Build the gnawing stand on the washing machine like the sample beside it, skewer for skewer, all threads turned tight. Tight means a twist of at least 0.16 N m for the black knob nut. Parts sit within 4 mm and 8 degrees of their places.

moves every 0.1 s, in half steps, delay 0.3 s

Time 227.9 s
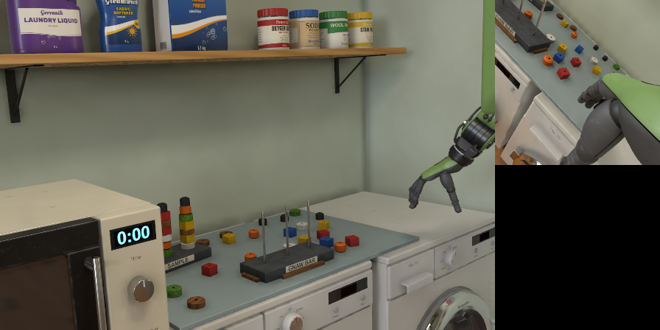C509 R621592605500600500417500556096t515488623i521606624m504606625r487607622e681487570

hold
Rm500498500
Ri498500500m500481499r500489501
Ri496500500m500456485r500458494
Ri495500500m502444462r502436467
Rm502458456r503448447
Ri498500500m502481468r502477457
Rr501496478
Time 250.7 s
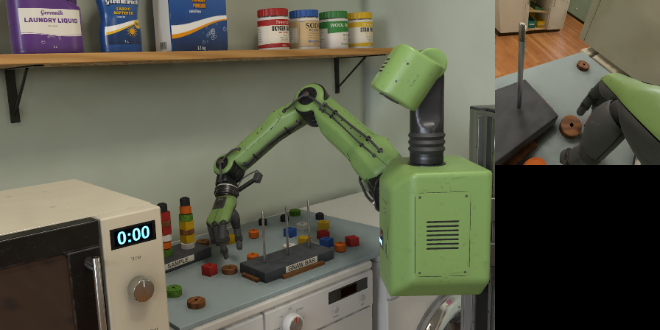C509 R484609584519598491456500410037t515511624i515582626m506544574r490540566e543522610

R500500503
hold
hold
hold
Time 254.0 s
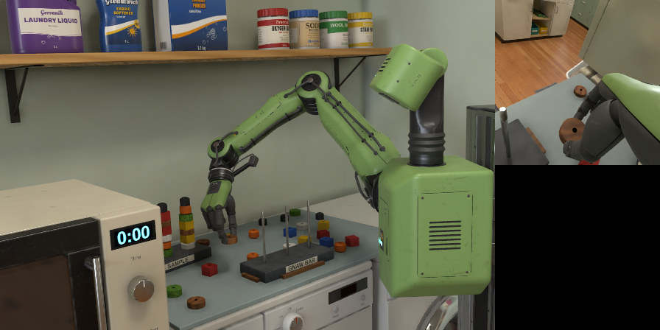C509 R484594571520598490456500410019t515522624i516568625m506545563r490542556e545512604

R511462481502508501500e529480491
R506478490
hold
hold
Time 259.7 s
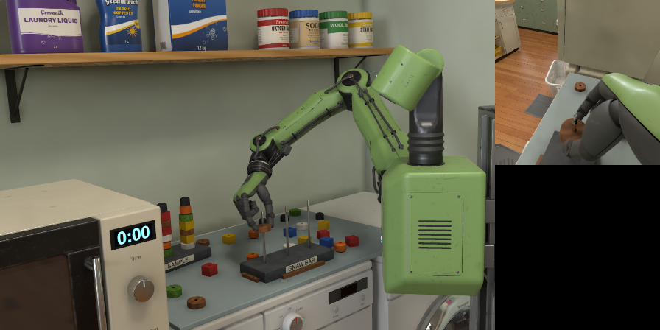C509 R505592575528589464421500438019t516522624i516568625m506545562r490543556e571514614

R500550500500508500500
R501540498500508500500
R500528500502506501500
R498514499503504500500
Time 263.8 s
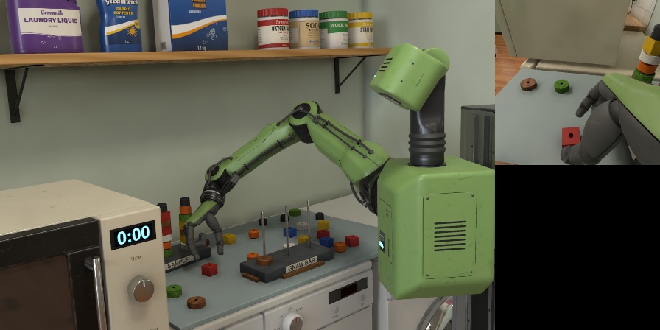C509 R470609581526586456414500449032t515515624i515579625m506544574r490541566e540533615

hold
hold
R502520494500504500500t500505500i500495500
R505540491500510500500
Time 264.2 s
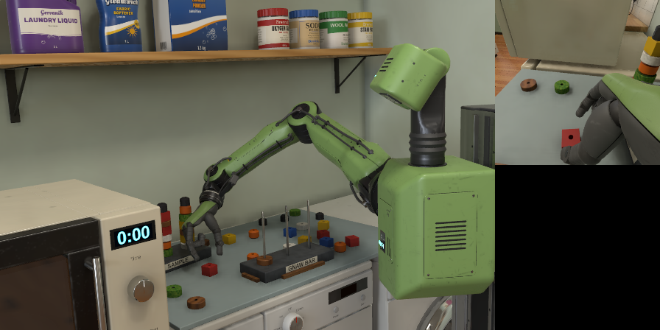C509 R470609581526586456414500449032t515515624i515579625m506544574r490541566e539533614

R504544495500512500500t500505500i500495500
R503534500500510500500t500504500i500495500
R500518500500506500500t500504500i500495500
R498506499t500504500i500495500
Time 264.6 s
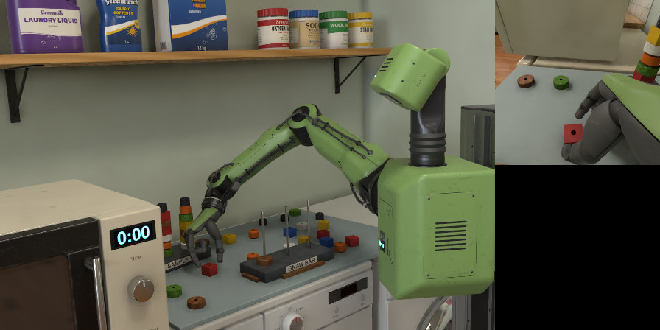C509 R470615579525586455412500453026t515518624i515574625m506544574r490541566e539535615

Rt500504500i500495500
R500500500t500504500i500495500
Rt500505500i500495500
Rt500503499i500497499
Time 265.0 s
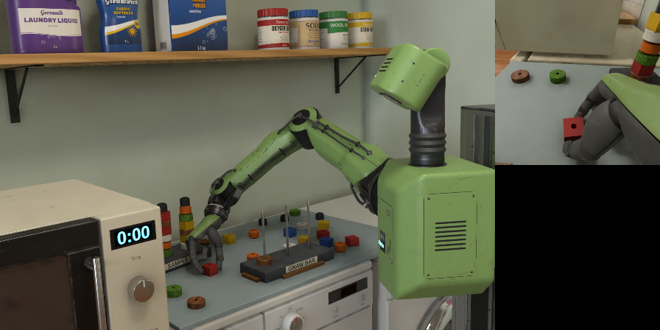C509 R470618579523586454410500456019t515523625i516569625m506544574r490541566e540537616

Rt500510497i501491497m500500498r500500498
Rt501516496i502485495m500500497r500500497
Rt501517495i502484495m500500497
Rm500500497r500500497
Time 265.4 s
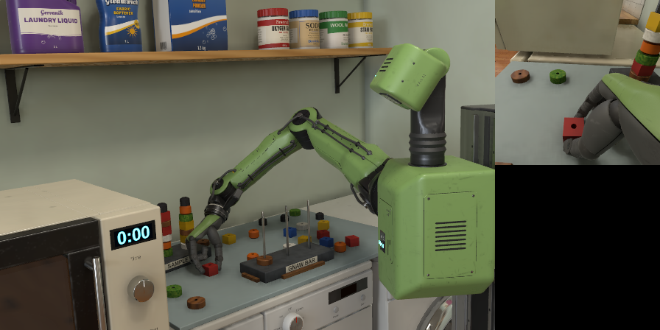C509 R470618580523586454410500456016t516524625i515567626m506544574r490541566e540537616

Rm500500497r500500497
R498496499i503484495m500500497
R500476497500492500500m500500497r500500497
R501452493500484500500
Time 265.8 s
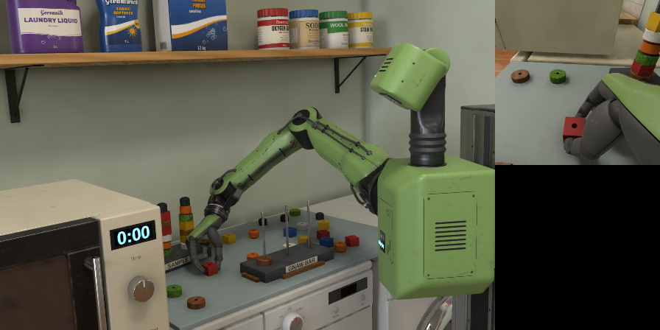C509 R470618580523586454410500456014t516526624i515566625m507544570r490541562e540537616

R504434477498480499500m500500497r500501497
R510424464498480499500
R517418449496480499500m500500497r500501498
R525418440496480499500
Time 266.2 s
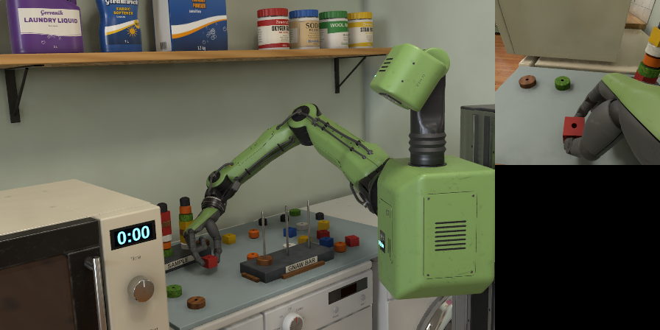C509 R470611578526586455414500449014t516526624i516566625m507544567r490541559e539535615

R532418438498482499500e518450479
R535418441500484500500t501516496m500501499r500501499
R533428449502488501500
R532442459502490501500
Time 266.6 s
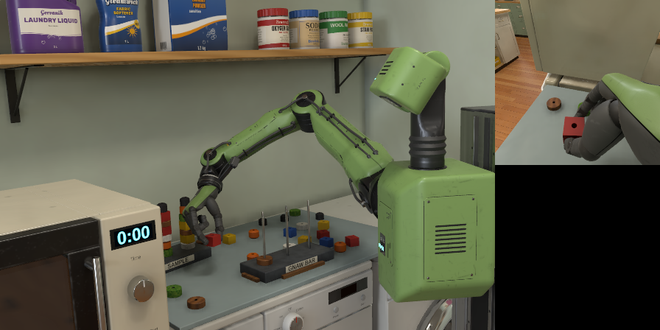C509 R475594567533585458422500437014t516526624i516566625m507544563r490542556e541526611

R528454471
R520468480500496500500
R512482489
R504494495500498500500
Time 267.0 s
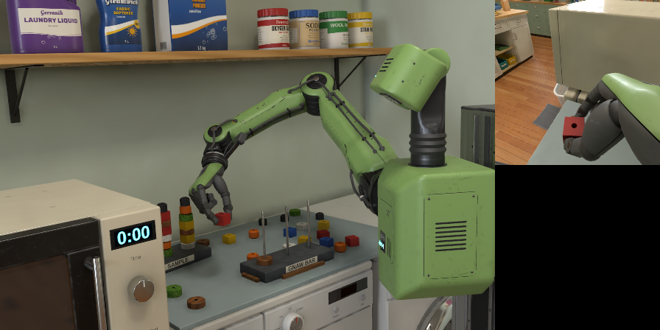C509 R482579557536586463428500430014t516526624i516566625m507545563r490543556e546514606

R500500500
hold
B500500499
B500500490
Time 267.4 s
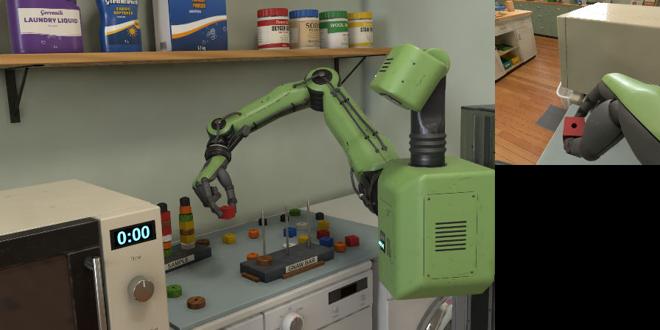C509 R484576555536586464429500429014t516526624i516566625m507545563r490543556e548512605

B500500473
B500500455
R500498503 B500500443
B500500439
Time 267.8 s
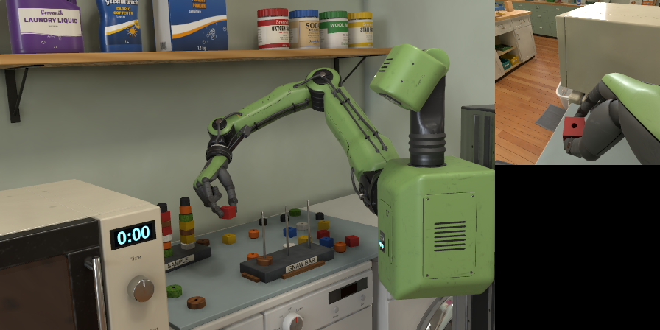C509 R485576557536586463428500431014t516526624i516566625m507545563r490543556e549512606

R500500500 B500500443
B500500453
B500500470
B500500488
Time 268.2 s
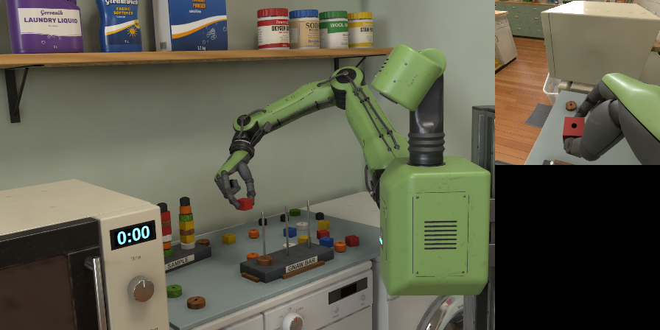C509 R496576575529586457417500444014t516526624i516566625m507545563r490543556e566512611

R498500496
hold
hold
hold
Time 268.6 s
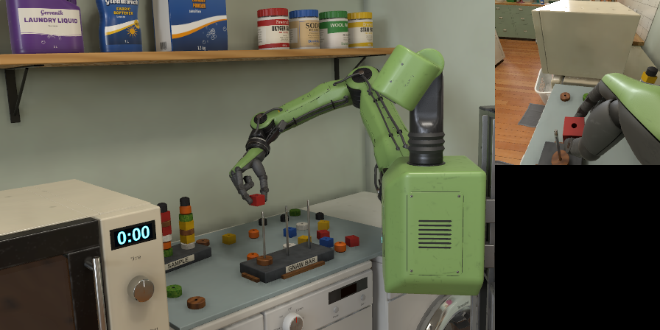C509 R502576583525586455413500450014t516526624i516566625m507545563r490543556e577512614

R503500497
R507502482500496500500
R515504471500494500500
R517504467500494500500
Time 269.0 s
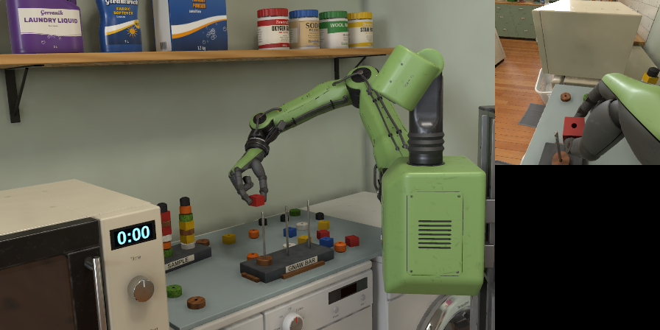C509 R501576582526586455413500450014t516526624i516566625m507545563r490543556e577512614

R515504473
R507506485500498500500
R501506496
R500508500
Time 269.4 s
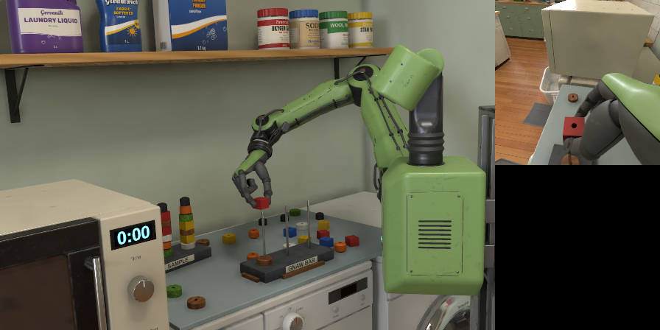C509 R504577577527586456415500447014t516526624i516566625m507545563r490543556e578511613

R500508500500498500500
R501508498
R501508498
hold
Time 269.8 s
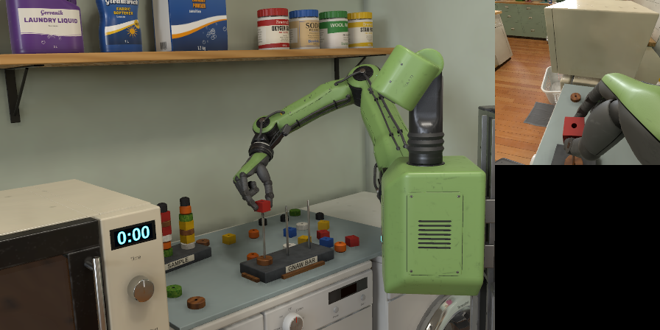C509 R505578575528586457416500446014t516526624i516566625m507545563r490543556e578511613

R500502500
hold
hold
R500518500500498500500t502516496i501484495
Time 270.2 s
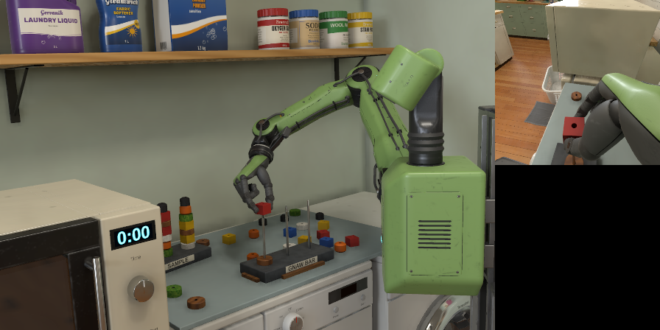C509 R505580575528586457416500446014t516526624i516566625m507545563r490543556e577511613

R500538500500496500500
R499554502
R497562500500498500500
R500562500
R501562498500502500500
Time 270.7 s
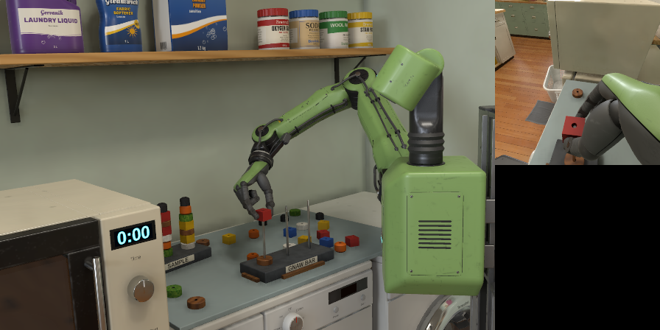C509 R505585575529586457417500444014t517526624i515566625m507545563r490543556e575513614

R500560500500506500500
R500556500500506500500
R500544500502506501500
R500532500500506500500
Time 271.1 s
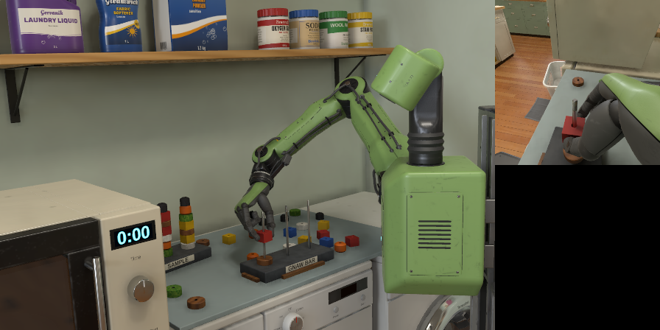C509 R505599575529585457417500445014t517526624i515566625m507545563r490543556e571519617

R500516500497508497500
R500506500493510496500t500516496
R499500502491510495500
R500500503491510495500
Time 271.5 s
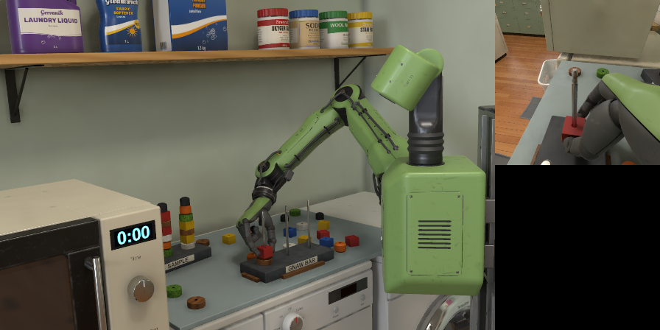C509 R505607575527585455414500448014t517526624i515566625m507545563r490543556e569524620

hold
hold
Rt499516496
hold
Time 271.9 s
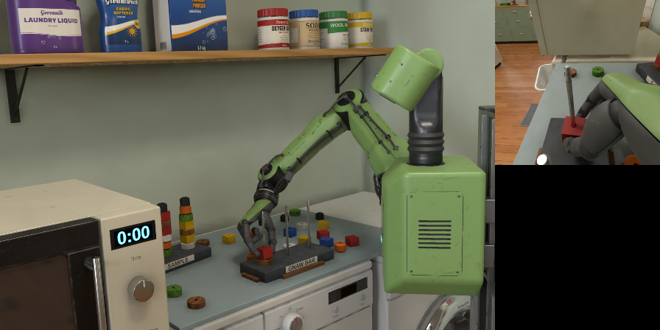C509 R505608575526582448411500455014t517526624i515566625m507545563r490543556e571527622

hold
R500498497504496501500
R500498497507492504500
R500498497509490505500
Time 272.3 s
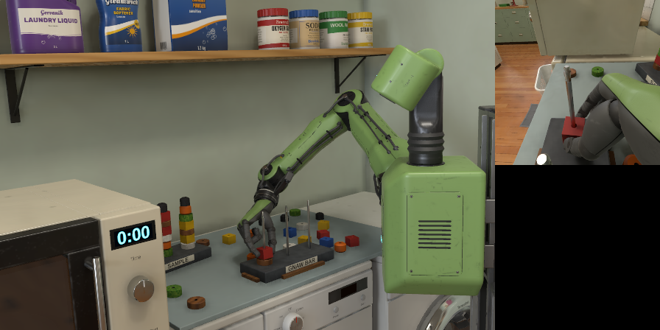C509 R505608575526581448410500455014t516526624i515566625m507545563r490543556e571527622

R500500497509488505500
R501500498509490505500
R500498500506492505500
R500498500503496503500
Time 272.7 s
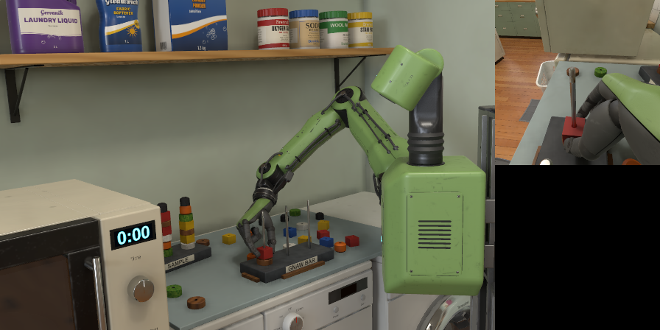C509 R505607575527585454413500450014t516526624i515566625m507545563r490543556e569525621

hold
hold
R498500499t499512497i502488497
Rt500504499i501496499
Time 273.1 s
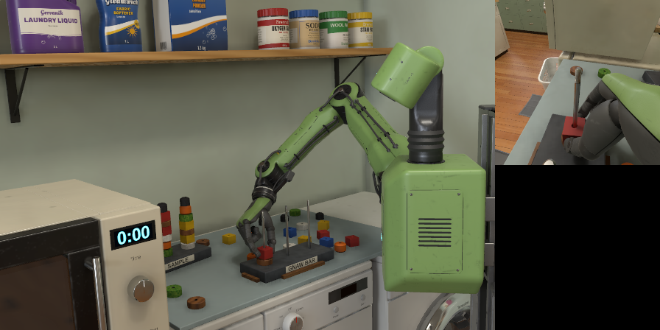C509 R505607575526587458416500446014t516526624i515566625m507545563r490543556e568522620

R500500500t500499500i500501500
R500498500t501498500i500502500
R500480500500496500500t500497500i500503500
R500458500500492500500t500496500i500504500
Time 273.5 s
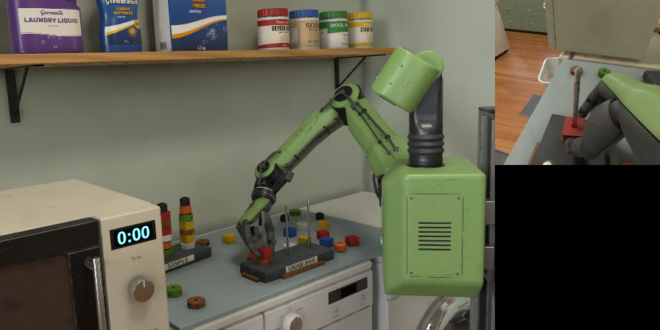C509 R505607575526587458416500446015t515526624i515566625m507545563r490543556e568523619

R496456507t500488500i500512500m500499505r500498504
R494470519497500497500m500499506r500497506
R490488539491506495500t500492500i500508500m500500506r500498508
R486500562488512495500i500503500m500500506
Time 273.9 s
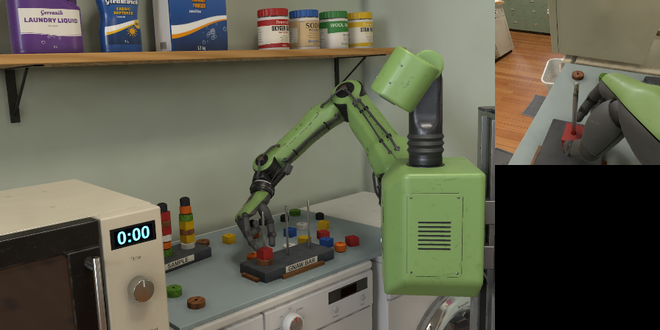C509 R505602575528587459418500443021t515522624i515571625m507545563r490543556e569521618

R485510588485518495500m500500505r500500504
R490514604483524496500m500499504
R496518618484530494500r500500502
R502518623487532494500
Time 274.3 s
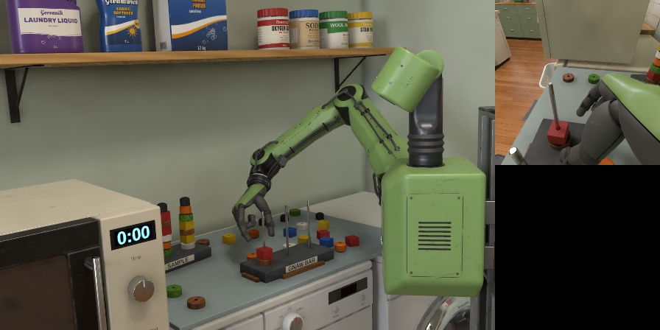C509 R502599586528583452414499448035t515512624i515580625m507544571r490540564e570523620

R508518626488534495500
R514516625491536495500
R519514625494536495500
R525512622498538496500
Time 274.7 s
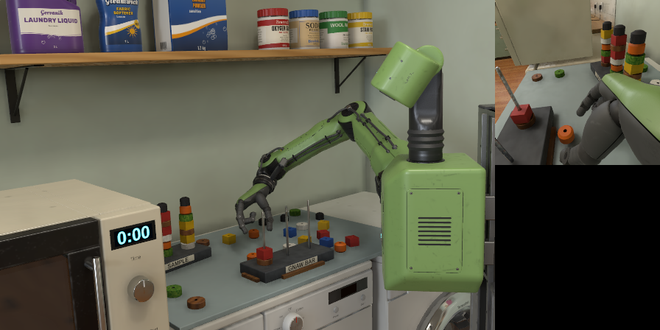C509 R502603611518576437405497469035t515512624i515581625m507543574r490540566e575535627

R529512620500540497500
R535510619501542496500
R537510619502544494500
R542510617505546494500
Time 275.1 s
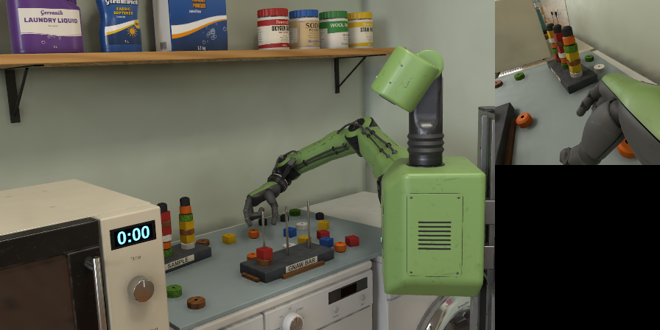C509 R505606634504572431400499493035t515512624i515581625m507543574r490540566e580547630

R546508616507548492500
R547506614507548492500
R550504611509550492500
R552504611511550494500
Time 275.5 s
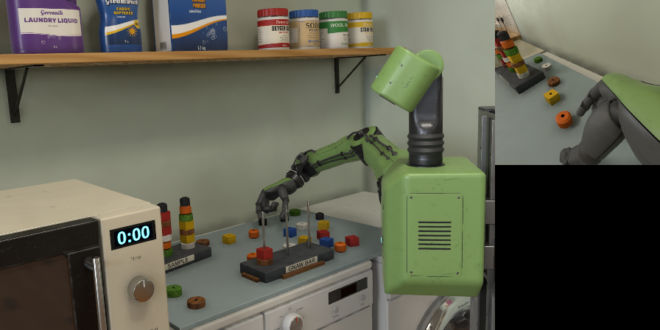C509 R514608664481573435405503530035t515512624i515581625m507543574r490540566e584554632

R557504609512552492500
R558502605512552492500
R554500597512550492500
R549498584512544492500
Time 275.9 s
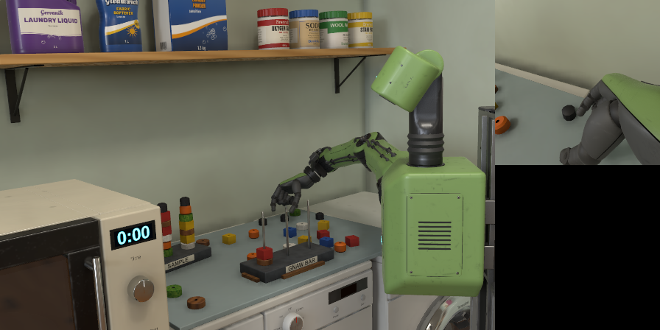C509 R525610688463578449422504563035t515512624i515581625m507543574r490540566e587558632

R539498565511536494500
R528498545508526497500
R515498523504514498500
R503498508
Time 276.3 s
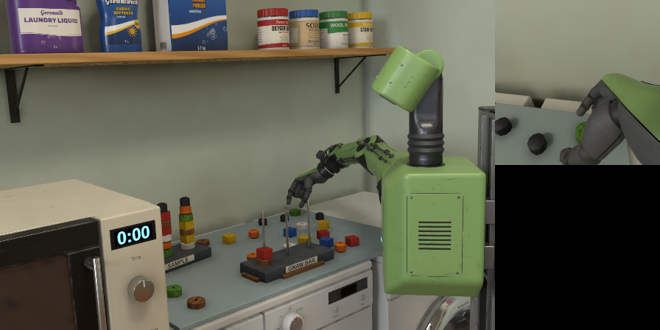C509 R537610708454584470449502586035t515512624i515581625m507543574r490540566e587560632

hold
hold
hold
hold
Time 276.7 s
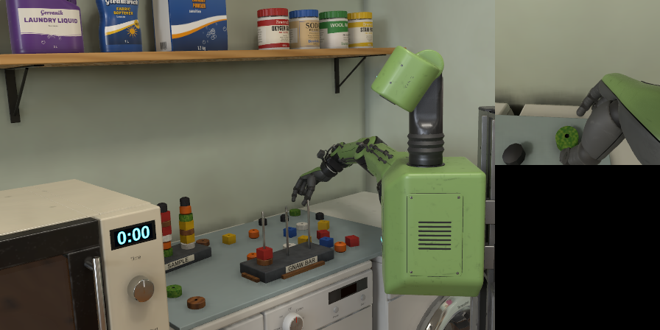C509 R540610713452585477457501590035t515512624i515581625m507543574r490540566e587561632

R490518497500502500500t500505500i500495500
R481536494500504500500
R485542495500506500500t500505500i500495500
R494536498502506501500t499504500i500495500
R498522499t499504500i500495500
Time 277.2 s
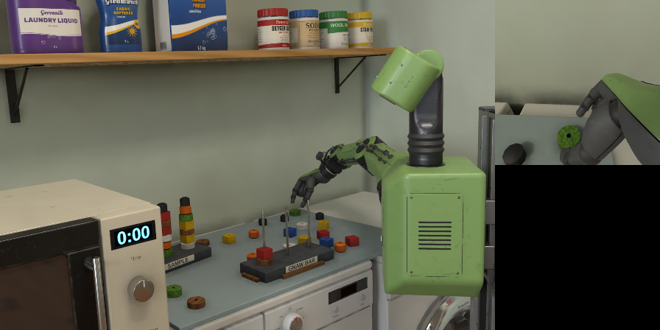C509 R538612713452585477457501591032t515514624i515578625m507543574r490540566e587561632

Rt500504500i500496500
Rt500504500i500496500
Rt500504500i500496500
Rt500504500i500496500
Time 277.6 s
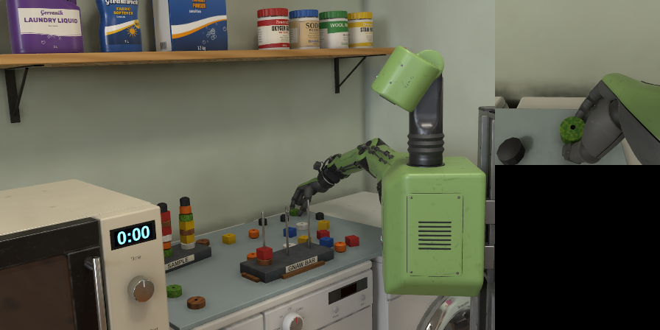C509 R537619712451585479460500592024t515519624i515572625m507543574r490540566e589562632

Rt500501500i500498500
Rt501506499i501494499r500500499
R501498498t501512497i502488497m500500497r500500497
Rt501518495i502483495
Rm500500497r500500497
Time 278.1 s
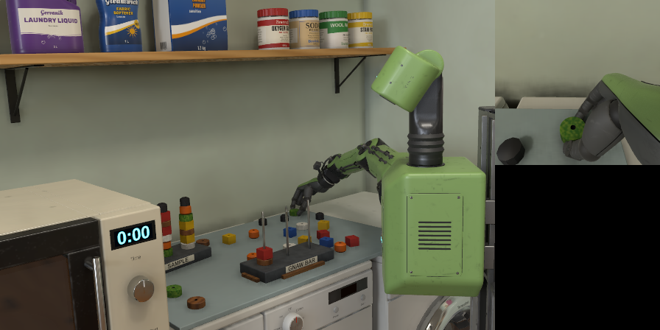C509 R537619712451585479460500592019t515522625i515570625m507543574r490540566e589563632

Rt501517496i502483495m500500497r500500497
Rm500500497
R498486499500498500500m500500497r500500497
R497464497500492500500m500500497r500501497
